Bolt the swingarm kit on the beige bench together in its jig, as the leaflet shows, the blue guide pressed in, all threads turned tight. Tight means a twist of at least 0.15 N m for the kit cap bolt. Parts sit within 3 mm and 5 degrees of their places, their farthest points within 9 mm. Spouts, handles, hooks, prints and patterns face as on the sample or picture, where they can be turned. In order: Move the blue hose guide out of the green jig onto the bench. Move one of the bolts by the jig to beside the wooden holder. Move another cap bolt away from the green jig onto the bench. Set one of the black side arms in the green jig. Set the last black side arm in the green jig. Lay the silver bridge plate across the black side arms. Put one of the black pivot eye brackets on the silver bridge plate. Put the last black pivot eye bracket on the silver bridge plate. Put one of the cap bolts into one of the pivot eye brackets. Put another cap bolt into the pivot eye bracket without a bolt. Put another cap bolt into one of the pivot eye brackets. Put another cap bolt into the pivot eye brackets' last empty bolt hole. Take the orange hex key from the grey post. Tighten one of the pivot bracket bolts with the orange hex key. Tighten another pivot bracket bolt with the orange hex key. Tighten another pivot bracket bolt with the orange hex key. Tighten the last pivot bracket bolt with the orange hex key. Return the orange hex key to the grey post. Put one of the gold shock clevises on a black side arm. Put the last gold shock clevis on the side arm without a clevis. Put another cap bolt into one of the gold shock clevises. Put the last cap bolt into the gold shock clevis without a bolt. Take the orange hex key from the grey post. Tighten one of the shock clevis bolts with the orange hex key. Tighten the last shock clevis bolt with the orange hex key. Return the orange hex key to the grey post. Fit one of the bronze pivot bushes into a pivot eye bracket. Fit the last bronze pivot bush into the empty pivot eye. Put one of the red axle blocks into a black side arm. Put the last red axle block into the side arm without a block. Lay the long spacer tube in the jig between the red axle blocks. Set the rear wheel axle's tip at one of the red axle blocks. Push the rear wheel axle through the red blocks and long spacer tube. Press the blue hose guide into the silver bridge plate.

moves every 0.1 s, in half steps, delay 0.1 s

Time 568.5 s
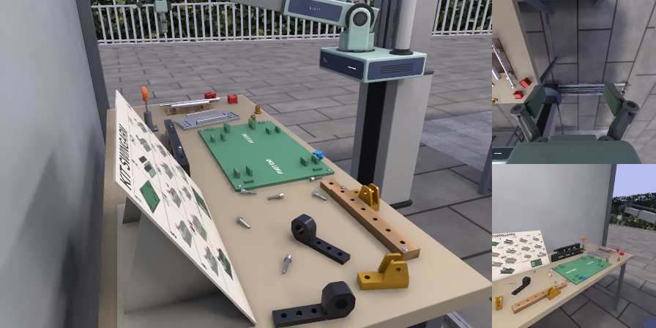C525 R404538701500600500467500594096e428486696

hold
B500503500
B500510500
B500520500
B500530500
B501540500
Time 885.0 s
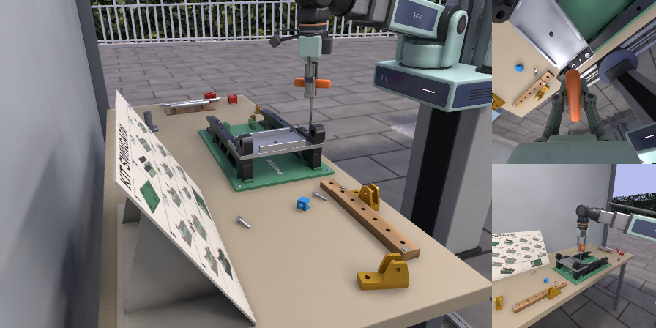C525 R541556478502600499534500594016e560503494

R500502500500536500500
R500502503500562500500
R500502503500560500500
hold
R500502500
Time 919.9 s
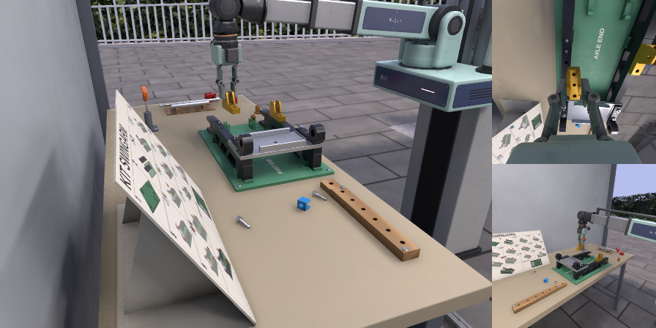C525 R488563508500600500590500544024e510510518

R459550541
R478542523
R494524506
hold
hold
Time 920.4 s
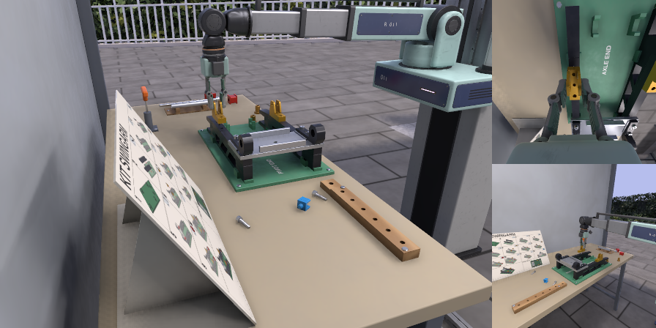C525 R478573518500600500595500533024e502518525

R500500500500502500500
hold
hold
R500504500
R500510500
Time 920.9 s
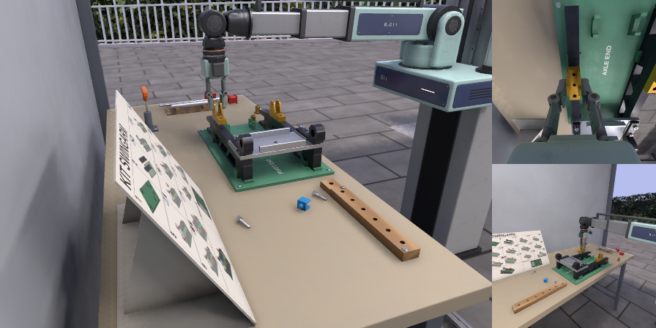C525 R478574518500600500595500532024e502518525

R500514500
R500514500
R500514500
R500514500
R500516500
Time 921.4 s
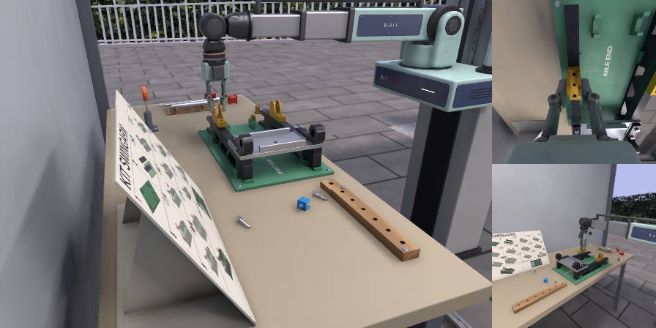C525 R478576519500600500595500532024e502520525

R500514500
R499512499
hold
hold
R499506499499500499510
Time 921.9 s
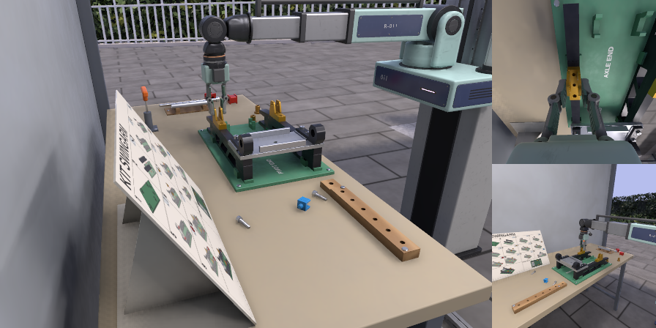C525 R478578519500600500595500532024e502522525

hold
hold
R500504500
R501488501
R500470500
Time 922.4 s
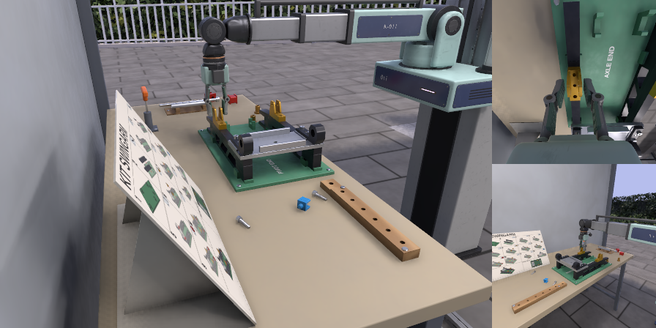C525 R478579519500600500595500532034e502522525

R501450499500498500500
R501438496500494500500
R503444486500484500500
R504458476499472499500
R507476465497460497500
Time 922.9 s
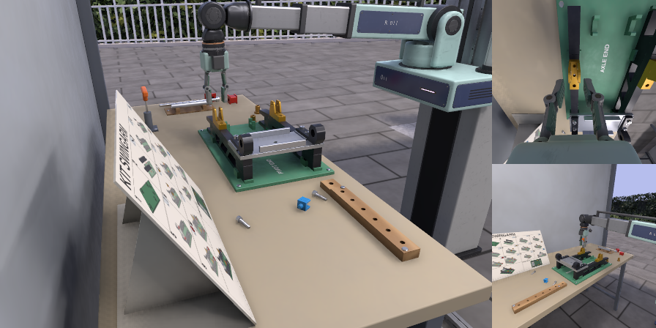C525 R478568517500600500593500537034e502514524

R507486459494454497500
R508492458494452497500
R507494459494454497500
R507496459494454497500
R507496459496454499500
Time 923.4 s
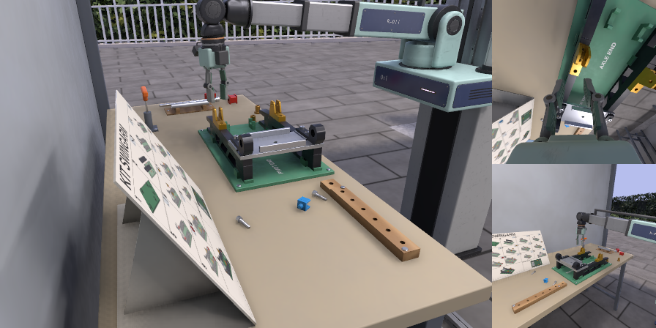C525 R480565509503600497575500566034e502511518

R508498458494454500500
R508498458494454500500
R508498458493454499500
R508498458493452499500
R508498458493452499500
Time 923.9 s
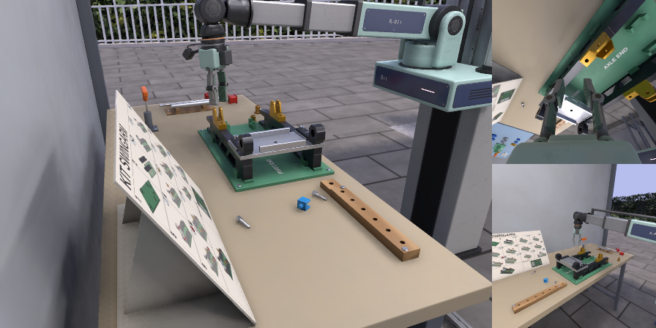C525 R481565499505600494548503588034e502510512

R507500459492454500500
R507500459492454500500
R508500458493454501500
R508500458493454501500
R508500458493454501500
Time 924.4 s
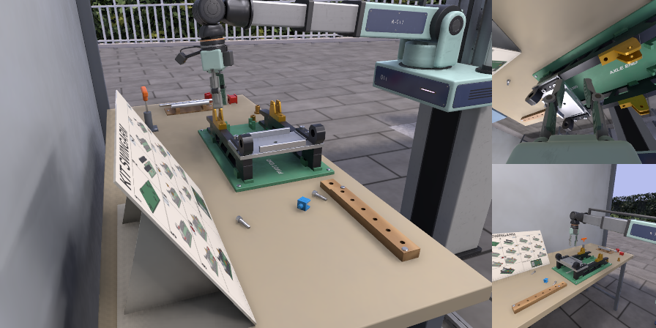C525 R483564490508599491514508599034e502510505

R508502458490454502500
R507502456490454502500
R508502455492454503500
R507500456492454503500
R508500458492454503500
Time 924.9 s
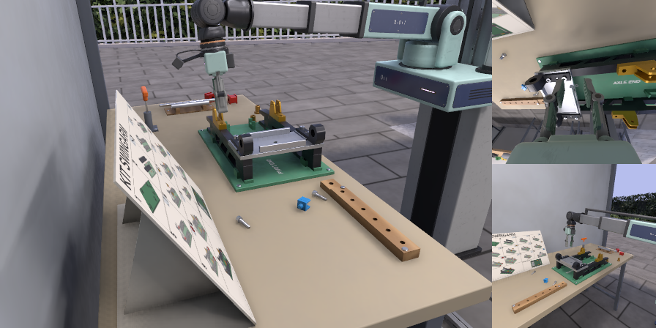C525 R485565481510599488480514597034e502511499

R508502458490454502500
R508502455492454503500
R508504455490454504500
R508502455490454504500
R508504455489454503500
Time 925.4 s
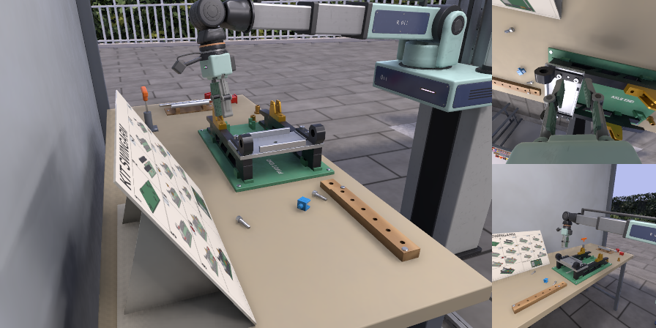C525 R486565471512598485447519583034e501511491

R508502455489454503500
R508504455489454506500
R508502455489454506500
R508504455489454506500
R508504455489456506500
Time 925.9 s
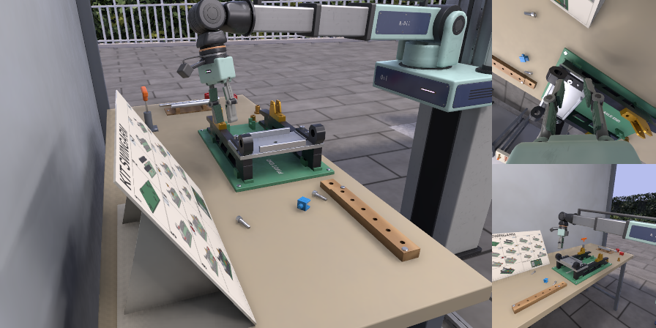C525 R488566461515597482422523558034e501512484

R508506455489456506500
R509506453489456506500
R509506450489454506500
R509506450487454507500
R508506452487456507500
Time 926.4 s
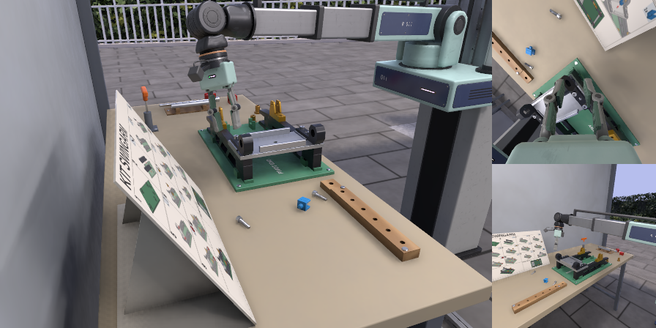C525 R490567451517596479406522526034e501514476

R508506452486456506500
R509508450486456506500
R508508449487456507500
R508510449486456509500
R509508448486456509500
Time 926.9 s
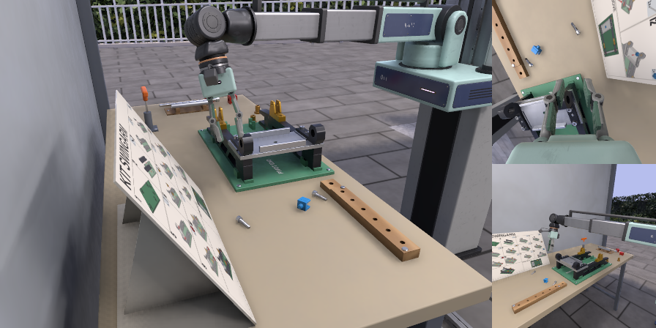C525 R491569440520595476402518492034e501516468

R511510446486456509500
R511510443486456509500
R509514442486456509500
R511516438485456510500
R512520433485456510500
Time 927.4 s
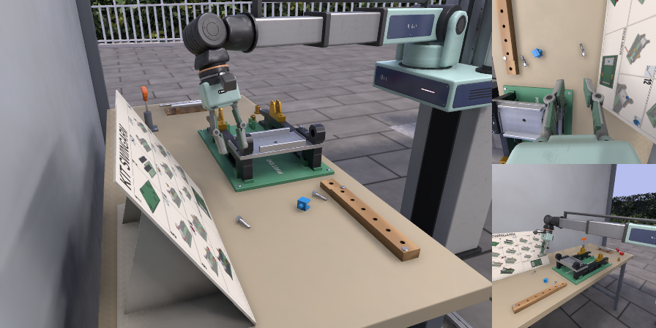C525 R493571428522594473410509458034e501518459

R514534426486460509500
R513556421490470507500
R514578429493482504500
R510592456
R503588483
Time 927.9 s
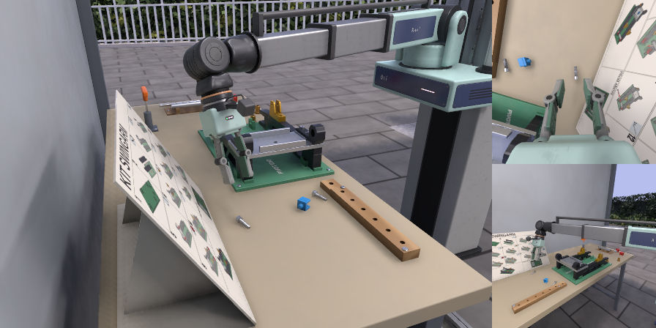C525 R496582412524593471422500437034e502527446

R500570497500500500500
R500544500
R500522500
hold
hold
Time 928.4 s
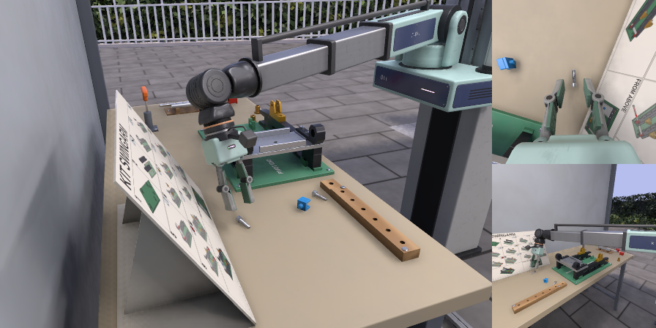C525 R496594411524593471422500437034e502539444

hold
R504512496500498500491
R508524491
R508536491
R506538494
R501536499
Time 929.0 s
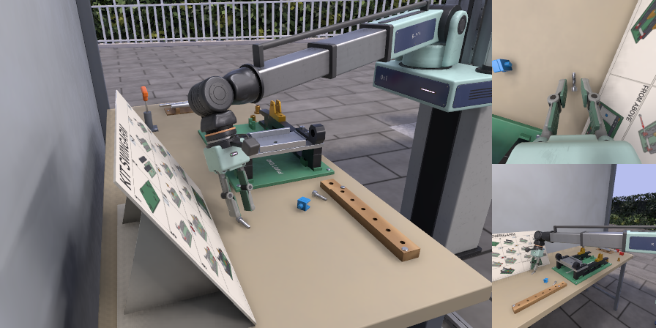C525 R498598410524593471423500436025e503542442

R500528500
R500516500
hold
R500502500
hold
hold
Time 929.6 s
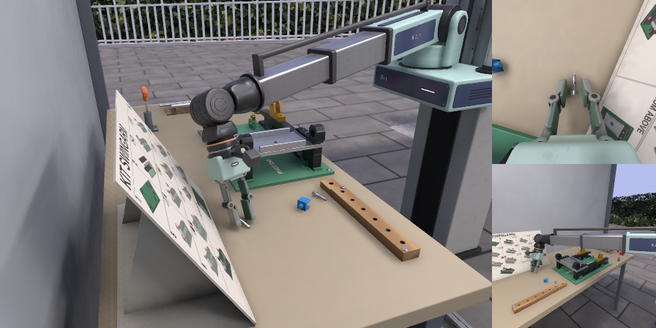C525 R498603410524593471423500436025e503547442

R500500500500500500475
hold
hold
hold
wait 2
R499490501
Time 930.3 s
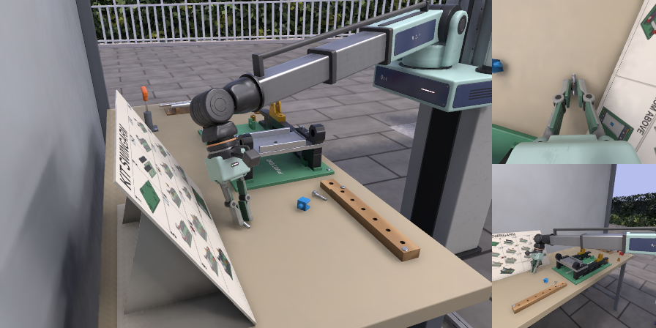C525 R498603410524593471423500436011e503547442

R499472501
R499444510504500504500
R496420527511500508500
R493408547520500514500
R489408568528502520500
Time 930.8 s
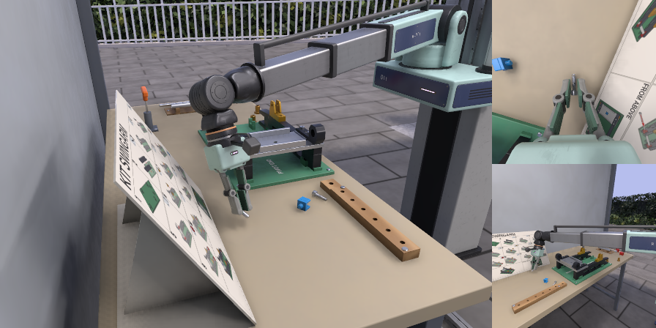C525 R497595411522594473423500436011e504540443

R487418579534502525500
R487426585537502528500
R487436588538502527500
R485444589538502527500
R485448589538502527500
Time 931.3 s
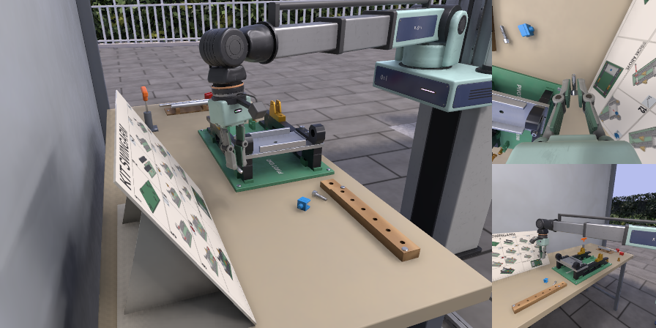C525 R495577428505600496422502438011e511521446

R485452589537502528500
R485456589537502528500
R485458592537502528500
R485462592537502528500
R487462593537502528500
